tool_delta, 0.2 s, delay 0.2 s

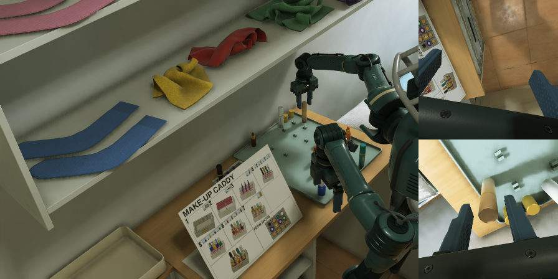R 270 1261 1836, 0 100 0, -90 0 -44, 40. L 216 1032 1042, 0 100 0, 29 0 -96, 110. Base. Camera 1362, -7 61 79, 99 12 0

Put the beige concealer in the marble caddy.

R500500499500500500460 L500500500 B500500500
